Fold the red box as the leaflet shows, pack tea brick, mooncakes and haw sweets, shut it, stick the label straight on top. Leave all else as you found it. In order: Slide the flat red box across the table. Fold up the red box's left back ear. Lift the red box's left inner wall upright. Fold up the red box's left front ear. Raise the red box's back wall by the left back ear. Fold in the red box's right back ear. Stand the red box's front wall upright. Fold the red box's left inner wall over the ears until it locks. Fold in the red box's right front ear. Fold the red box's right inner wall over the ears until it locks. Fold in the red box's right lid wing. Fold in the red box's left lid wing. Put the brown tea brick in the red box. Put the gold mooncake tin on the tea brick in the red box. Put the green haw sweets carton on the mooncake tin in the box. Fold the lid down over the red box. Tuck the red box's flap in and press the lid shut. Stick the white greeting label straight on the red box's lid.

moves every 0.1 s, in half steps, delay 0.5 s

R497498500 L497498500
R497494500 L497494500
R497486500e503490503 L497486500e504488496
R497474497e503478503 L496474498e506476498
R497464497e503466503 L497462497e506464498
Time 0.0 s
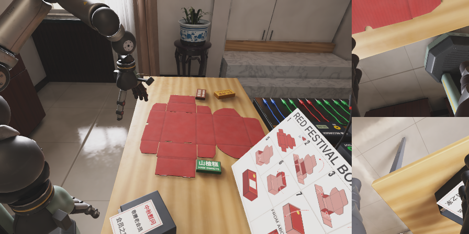C536 R445615297500600500538500593126t500425645i523574647m500574647r477574647e381525262 L461605413500600500462500407126t500576645i523426647m500426647r477426647e395513447

R496456498e503462503 L496454498e504458496
R497444500e500454506 L497444500e500452494
R497450500e501458504 L497450500e503456495
R497456500e503460503 L497454500e504458496
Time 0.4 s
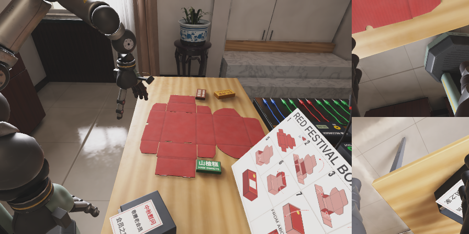C536 R445613297500600500538501593126t500425645i523574647m500574647r477574647e380524262 L461603413500600500462500407126t500576645i523426647m500426647r477426647e395512447

R499456499e503460503 L499454499e504458496
R497456497e503460503 L499456499e504458496
R496458498e503462503 L496456498e504460496
R497460500e503462503 L496458498e506460498
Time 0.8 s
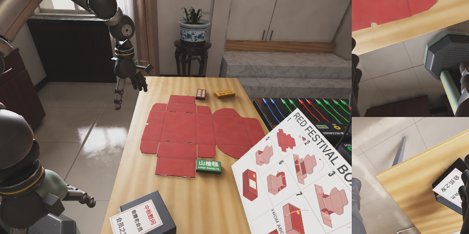C536 R445603297500600500538500593126t500425645i523574647m500574647r477574647e380514262 L461593413500600500462500407126t500576645i523426647m500426647r477426647e394503447

R497458500e504460504 L497456500e504460496
R497456500e503460503 L497456500e504458496
R496458498e503462503 L497458500e506460498
R496460498e503464503 L496460498e506462498
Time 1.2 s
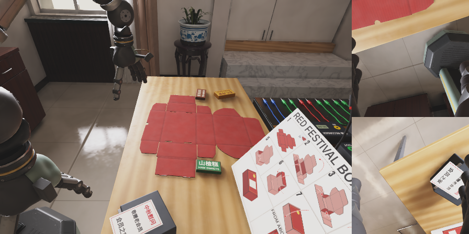C536 R445594297500600500538501593126t500425645i523574647m500574647r477574647e380505262 L461584413500600500462500407126t500576645i523426647m500426647r477426647e394493446

R499458499e503462503 L497458497e504460496
R499458499e503462503 L496456498e504458496
R496460498e503462503 L497458500e506460498
R496468498e504466502 L497466500e507464499
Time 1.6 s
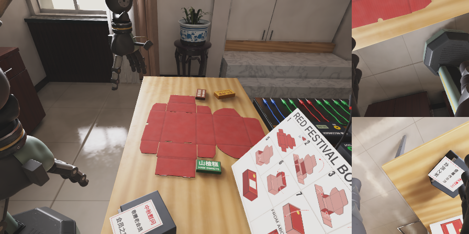C536 R445585297500600500538501593126t500425645i523574647m500574647r477574647e380496262 L461574413500600500462500407126t500576645i523426647m500426647r477426647e394484447

R496480498e505478503 L496480498e510476499
R497490500
hold
hold
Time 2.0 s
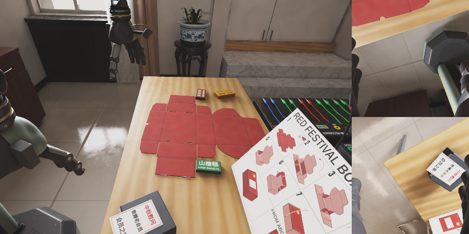C536 R445576297500600500538500593126t500425645i523574647m500574647r477574647e380487262 L461565413500600500462500407126t500576645i523426647m500426647r477426647e394475447

hold
hold
hold
B503504503
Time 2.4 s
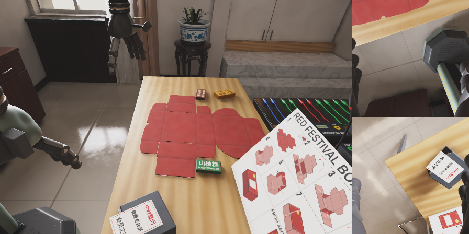C536 R445573297500600499538501593126t500425645i523574647m500574647r477574647e381482262 L461562413500600500462500407126t500576645i523426647m500426647r477426647e395470447

B508511507
B514520512
L505504506 B518527516
B523533520
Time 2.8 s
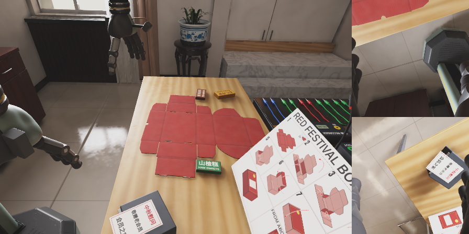C536 R445572297500600500538501593126t500425645i523574647m500574647r477574647e381482262 L461562413500600500462500407126t500576645i523426647m500426647r477426647e395470447

B527540524
B530545527
B532549530
B534552532
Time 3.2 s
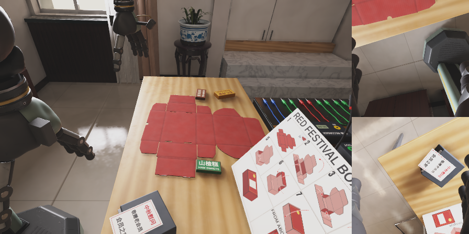C536 R452572304500600500535500594126t500425645i523574647m500574647r477574647e387482267 L464562420501600501465501406126t500576645i523426647m500426647r477426647e398470452

B537556534
B538558535
B538558535
B537556534
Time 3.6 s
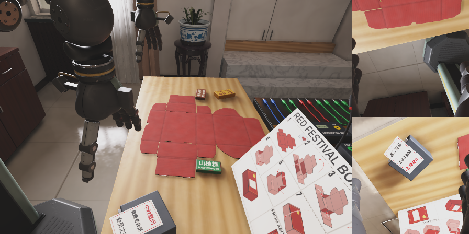C536 R473572328500600500528500596126t500425645i523574647m500574647r477574647e409482284 L477562445500600500472500404126t500576645i523426647m500426647r477426647e407470469

B537556534
B535552532
B533549530
B530545527
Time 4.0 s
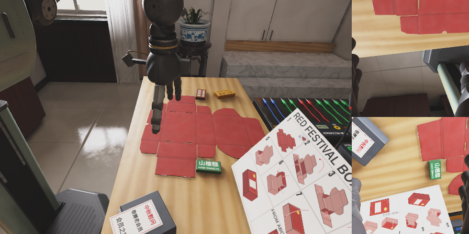C536 R498572362500600500518501598126t500425645i523574647m500574647r477574647e438482311 L489562479500600500482500402126t500576645i523426647m500426647r477426647e417470495

B526539524
B522532520
B517525516
B512518511
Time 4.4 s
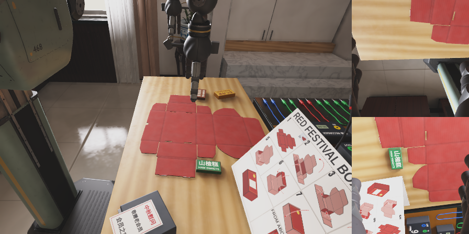C536 R519572397500600499508501600126t500425645i523574647m500574647r477574647e465482340 L498562512500600500492500400126t500576645i523426647m500426647r477426647e424470522

B507511506
hold
hold
hold
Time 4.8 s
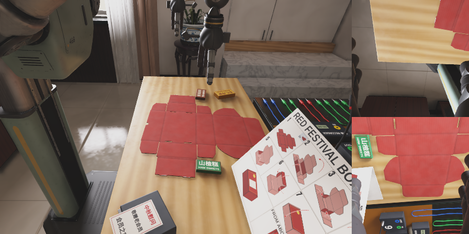C536 R531573423500600499501501600126t500425645i523574647m500574647r477574647e482482363 L503563536500600500499500400126t500576645i523426647m500426647r477426647e428470541

Li500497499r500497499
Li500489495r500489495
Li500480489r500480489
Li500481489r500481489
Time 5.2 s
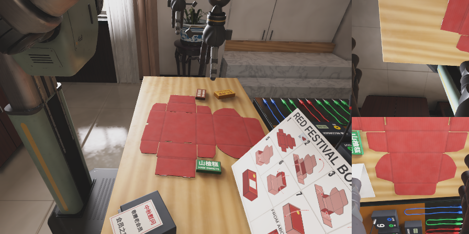C536 R533572428500600499499501600126t500425645i523574647m500574647r477574647e487482370 L503562542500600500501500400126t500576645i523426647m500426647r477426647e429470548

Li500484489r500484489
Li500488491r500488491
hold
hold
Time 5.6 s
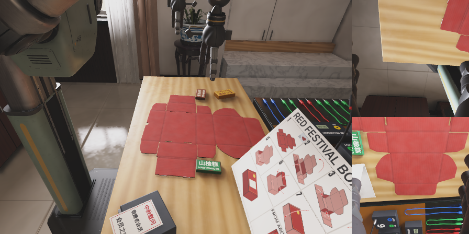C536 R533572428500600499499501600126t500425645i523574647m500574647r477574647e487482371 L503562541500600500501500400126t500576645i523420644m500426647r477420644e430470547

R501534477505482503500
R506572455512464505500t500501500i500499500m500499500r500499500
R508588442515458505500t500503502i500498501m500498501r500498501
R508586442514458504500t500501500i500499500m500499500r500499500
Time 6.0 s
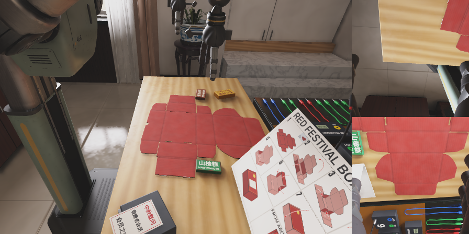C536 R533572428500600499499501600126t500425645i523574647m500574647r477574647e487482371 L503562541500600500501500400126t500576645i523400631m500426647r477400631e429470547

R505584448513460502500t500502500i500499500m500499500r500499500
R504584451511460504500t500506502i500497501m500497501r500497501e513540470
R506586449510460502500t500500499i500501500m500501500r500501500e513550470
R506578452510466499500t500504502i500498501m500498501r500498501e513558467
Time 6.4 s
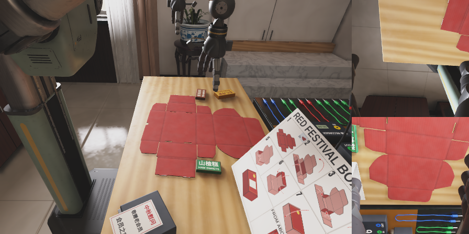C536 R534582423497600505482495598126t500425645i523573647m500573647r477573647e489486365 L503562542500600500501500400126t500576645i523397629m500426647r477397629e430470547

R502548469507480499500t500498498i500500499m500500499r500500499e508538479
Rt500501500i500499500m500499500r500499500e504516496
R497498497t500506502i500498501m500498501r500498501
Rt500498499i500501499m500501499r500501499
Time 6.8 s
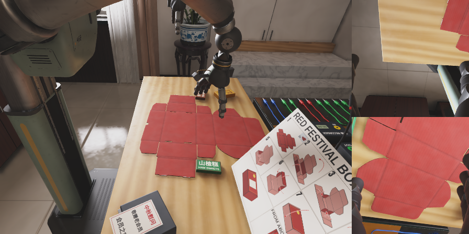C536 R536602411491599512453485587125t500429646i523571647m500571647r477571647e492495354 L503562541500600500501500400126t500576645i523397629m500426647r477397629e429470547

Ri500501499m500501499r500501499
hold
hold
R499496499
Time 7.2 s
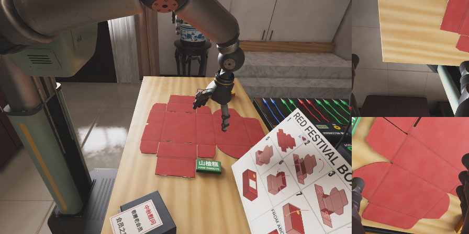C536 R536610406490598515443482580124t500429646i523571647m500571647r477571647e494503349 L503562541500600500501500400126t500576645i523397629m500426647r477397629e429470547

hold
hold
hold
L497494497t500497500m500504500
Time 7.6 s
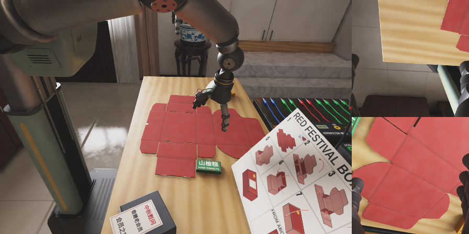C536 R536610406490598515443482580126t500428645i523571647m500571647r477571647e494503349 L503562541500600500501500400126t500576645i523397629m500426647r477397629e429470547

L497490497t500493500m500507500
Lt500490500m500510500
Lt500489500m500510500
Lt500490500m500510500
Lt500492500m500511500
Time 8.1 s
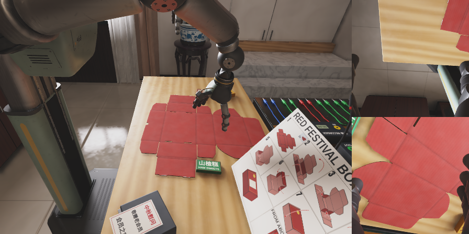C536 R536610407490598515443482580126t500427645i523571647m500571647r477571647e494503349 L503562541500600500501500400126t500576645i523397629m500426647r477397629e429470547

Lt500494500m500511500
Lt500494499m500511500
L496496498t500494499m500511498
L495494497t500493499m500511493
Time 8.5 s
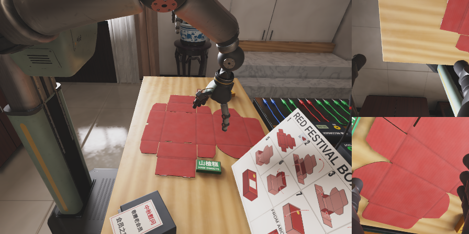C536 R536610406490598515443482580126t500427645i523571647m500571647r477571647e494503349 L503561541500600500501500400111t500566645i523397629m500437647r477397629e429470547

Lt500492500m500507496
Lt500491499m500504495
Lt500491496m500503496
Lt500491493
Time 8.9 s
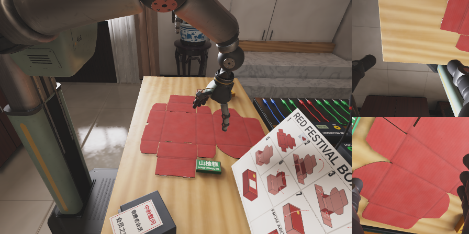C536 R536610406490598515443482580126t500427645i523571647m500571647r477571647e494503349 L503561541500600500501500400090t500558646i523397629m500449647r477397629e429470547

Lt500495498m500505499
Lt500501502m500500499
L497498500500498500500t500497496m500499500
L495500507499492499500t500491498i500502501m500509497r500502501
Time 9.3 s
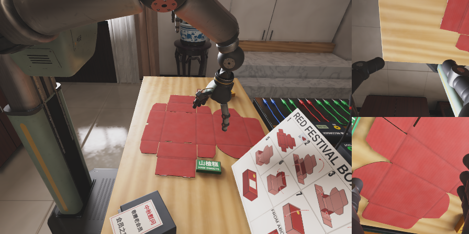C536 R536610406490598515443482580126t500427645i523571647m500571647r477571647e494503349 L503561541500600500501500400072t500550645i523397629m500460642r477397629e429469547

L493502514497484497500t500499498i500501501m500499500r500501501
L492502521496478496500t500500498i500499499m500497501r500499499
L490504525495472494500t500502497m500494501e482514516
L487510530492464494500e478520520
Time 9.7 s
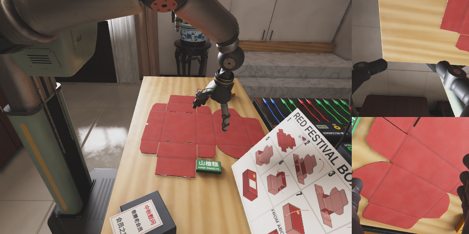C536 R536610406490598515443482580126t500427645i523571647m500571647r477571647e494503349 L503561541500600500501500400060t500543642i523397629m500464639r477397629e429469547

L487514533492458494500m500499500e476528524
L485520535489452494500e471536528
L482528534486446496500e470540529
L482536534483442496500e470548532
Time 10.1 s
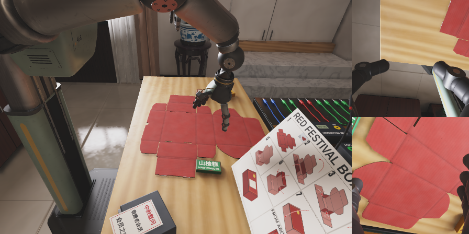C536 R536610406490598515443482580126t500427645i523571647m500571647r477571647e494503349 L502561544502600498511498401056t500539639i523398629m500465638r477398629e426472550

L485542529482440497500e473556532
L487552522479436500500e475566533
L489562512476434503500e480574531
L496570501473432505500e484580530
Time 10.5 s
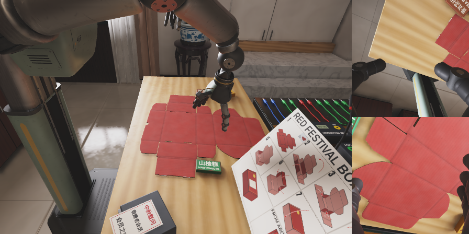C536 R536610406490598515443482580126t500427645i523571647m500571647r477571647e494503349 L500565552508599492541490409059t500539637i523399630m500462638r477399630e419478555

L502576490470434508500e494584527
L509582474468434512500e504592523
L518584457468436515500e517598517
L528584441466440519500e528598513
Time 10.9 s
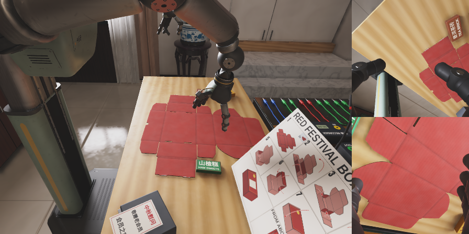C536 R536610407490598515443482580126t500427645i523571647m500571647r477571647e494503349 L497575559515597483576477440060t500540637i523399630m500462638r477399630e412490562

L534580427469442522500
L541576413470446527500e550594499
L549568401471450528500e564588491
L555560390476454530500e579574484
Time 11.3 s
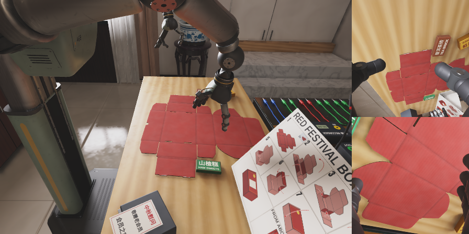C536 R536610407490598515443482580126t500427645i523571647m500571647r477571647e494503349 L498592557521593470596475491060t500540637i523399630m500462638r477399630e410508568

L557552380478456533500e588562476
L557540377484460533500e593550469
L554530380491464532500e594538462
L553520381494464532500e598524456
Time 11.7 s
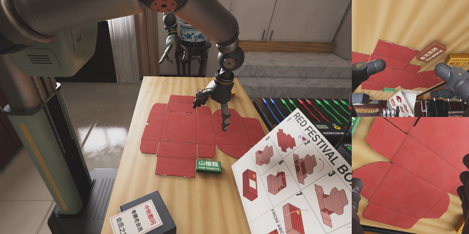C536 R536610406490598515443482580126t500427645i523571647m500571647r477571647e494503349 L506610542522588457593496537060t500540637i523399630m500462638r477399630e418528570

L549512387498466531500e602510450
L548508394502468530500e600500444
L543502403505468527500e599490439
L541496413508468527500e592480435
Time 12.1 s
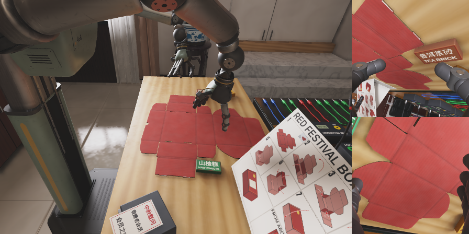C536 R536610406490598514443482580126t500427645i523571647m500571647r477571647e494503349 L518622516516584449573525564060t500540637i523399630m500462638r477399630e435542564

L540492427511470525500e584474431
L539488436511470522500e581470428
L536486447513472518500e569468431
L534482454516472515500e561462430
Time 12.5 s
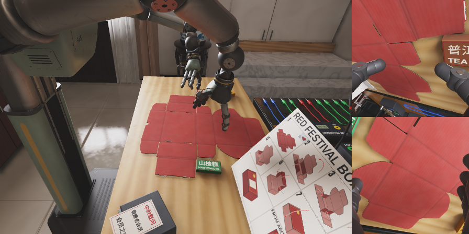C536 R536610406490598514443482580126t500427645i523571647m500571647r477571647e494503349 L530626492509586450547541579060t500540637i523399630m500462638r477399630e457545554

L532478464516472512500e549462435
L532476469516474510500e544464435
L531476475515476505500e538466440
L530474479514478504500e532464442
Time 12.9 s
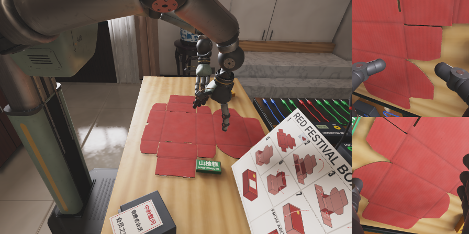C536 R536610406490598515443482580126t500427645i523571647m500571647r477571647e494503349 L539626475502591458519541589060t500540637i523399630m500462638r477399630e474539540

L525474483513478502500e527464449
L521476487511482501500e520474456
L517480493510486499500e515482463
L513482494507488499500e511484467
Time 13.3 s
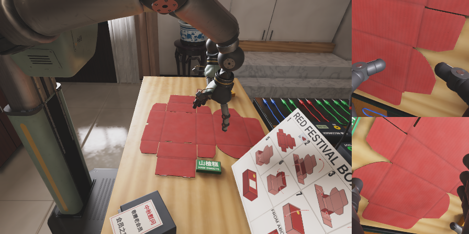C536 R536610406490598515443482580126t500427645i523571647m500571647r477571647e494503349 L547622467501595469496531595060t500540637i523399630m500462638r477399630e485531526

L512484495506490498500e509486474
L504490496
L500494497503498500500
L497500500
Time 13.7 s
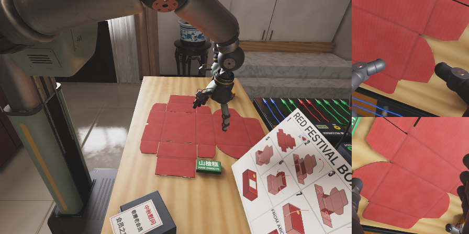C536 R536610406490598515443482580126t500427645i523571647m500571647r477571647e494503349 L553617463503598478480522596060t500540637i523399630m500462638r477399630e490523516

L497498500500500500500
L497498500
hold
hold
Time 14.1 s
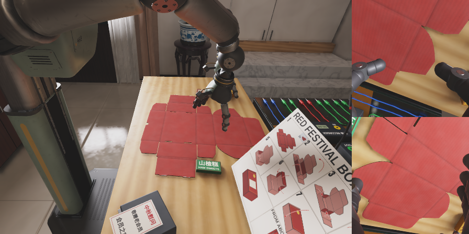C536 R536610406490598515443482580126t500427645i523571647m500571647r477571647e494502349 L556614463505598483474518595060t500540637i523399630m500462638r477399630e492520512

hold
L499500501
hold
L497498500
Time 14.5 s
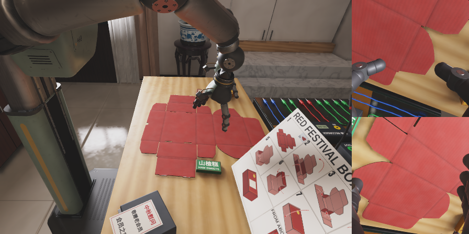C536 R536610406490598515443482580126t500427645i523571647m500571647r477571647e494503349 L556614463505599483473517595060t500540637i523399630m500462638r477399630e492520512

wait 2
R498534504 L497544500
R498570510e517562517 L497590497
R499586511e517572519 L499612496
R501582513 L500604494
R498578510 L496582493
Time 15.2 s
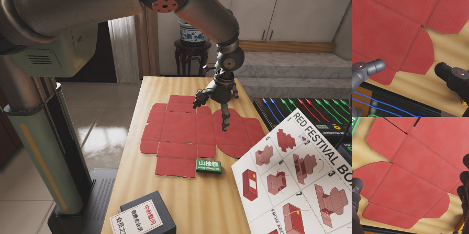C536 R536610406490598515443482580126t500427645i523571647m500571647r477571647e494503349 L556614463505599483474517595060t500540637i523399630m500462638r477399630e492520512

R497572508 L496556493
R498554510 L498526494
R498536507e505544514
R498520504e501532507 L496502498499500499500
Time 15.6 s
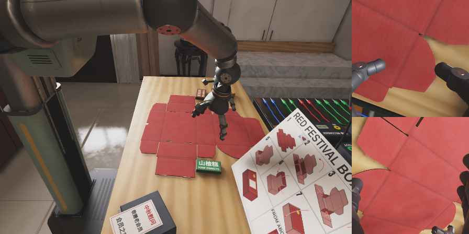C536 R537625408489598515443482580126t500427645i523571647m500571647r477571647e496512351 L556633462504599484473517595060t500540637i523399630m500462638r477399630e493529508

Re501514504
hold
hold
Lt500501502
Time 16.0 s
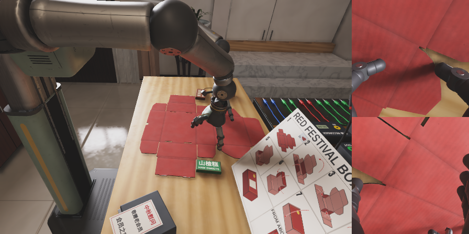C536 R537639411490598514443482580126t500427645i523571647m500571647r477571647e498523356 L556643461505599484473517595059t500539636i523399630m500462638r477399630e494538504

hold
R497500500 L496500498
R497502500
R499502499
R499502499
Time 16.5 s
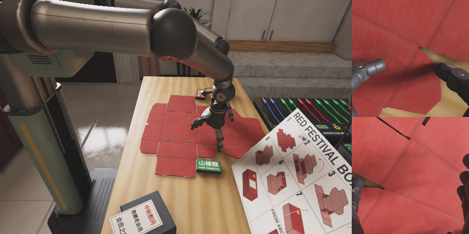C536 R537641411490598515443482580126t500427645i523571647m500571647r477571647e498527356 L556643461505599484473517595059t500539636i523399630m500462638r477399630e494538504

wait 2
R497500505 L493502493
R493500519501498501500 L488502481499498501500
R485500529 L481502482
R477500528500500500500 L474500501497502500500
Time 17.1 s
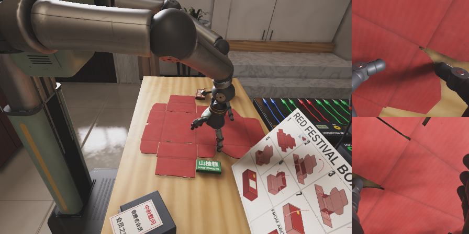C536 R537641411490599514443483580126t500427645i523571647m500571647r477571647e498527356 L556643461505599484474517595059t500539637i523399630m500462638r477399630e494538504

R467500529500502500500 L468500521t500501500
R458500534501504501500t500502501 L463500533499502501500
R457500538501504501500 L461500537499504501500
R457500538501504501500t500503501 L459500539
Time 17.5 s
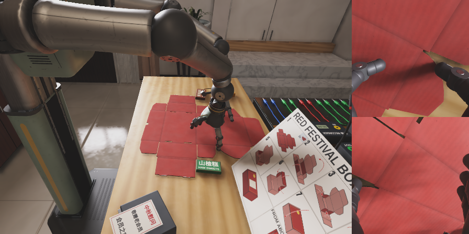C536 R536641414490598514442483580126t500426644i523571647m500571647r477571647e498528358 L555643459505599484473517595060t500540637i523399630m500462638r477399630e494538504

R455500537501504501500 L461500537500504500500
R455502537501504501500t500504502 L460500536t500503501
R460502533500504500500t500504502 L464500532499504501500t500504501
R464500529t500505502 L469500528
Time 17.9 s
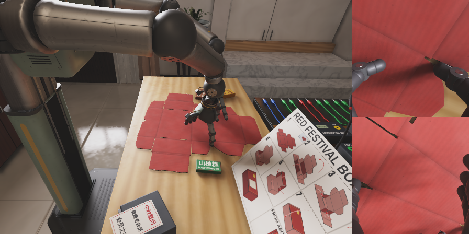C536 R529641421490599514444483581126t500425644i523571647m500571647r477571647e498528359 L549643463504598483475517595058t500538637i523399630m500462638r477399630e492537511

R473500521501502501500t500506502 L476500521t500504501
L485500510t500505501
hold
hold
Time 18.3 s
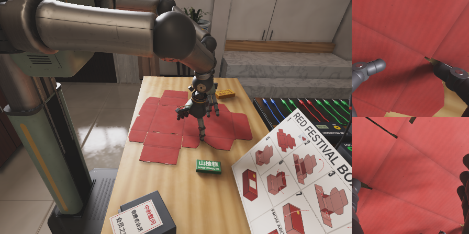C536 R520641429491599514446483583126t500424644i523571647m500571647r477571647e498529362 L541643471504598483477517596058t500538636i523399630m500462638r477399630e487536522

R497464487501504501500 L493460501500504500500t500502500i500499499m500501500r500499499
R493430471500510500500t500504501 L487418501500506500500t500499498m500502498
R492422448496520498500t500499500 L479402492500510500500t500495497m500501500
R487430431493530498500t500498499e493452434 L470408481500514500500t500493499i500500499m500509499r500500499e495448512
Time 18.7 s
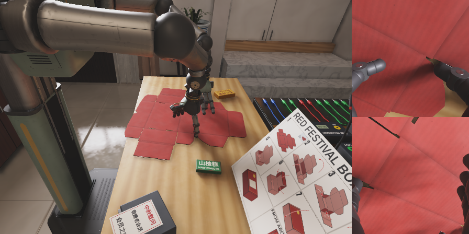C536 R516641433491599513447484583126t500427645i523571647m500571647r477571647e498530364 L538643475504598482479518596059t500539636i523399630m500462638r477399630e484536527

R488436426490534498500t500497499e489454440 L469414477500516500500t500499499i500498498m500501498r500498498
R488438426490534498500e485458441 L470416478501516501500t500497495m500503493
R488442426490534498500e481460439 L470418481501516501500
R486438424490534498500 L471420483501516501500t500498495m500503495
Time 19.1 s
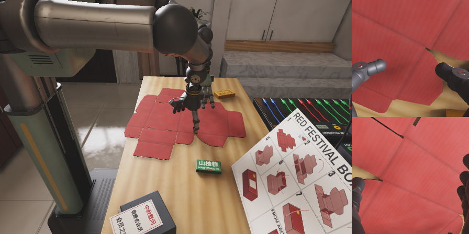C536 R515632429492599513452484586124t500430646i523571647m500571647r477571647e498526359 L536632475503598482482518597058t500540636i523399631m500463638r477399631e483531530

R486436427490534498500 L481450488500510500500t500498498m500503498
R487442431490532498500 L492482494500504500500
R491466457493520501500 Lt500498500m500502500
R497490487 L500500500t500500502m500503499
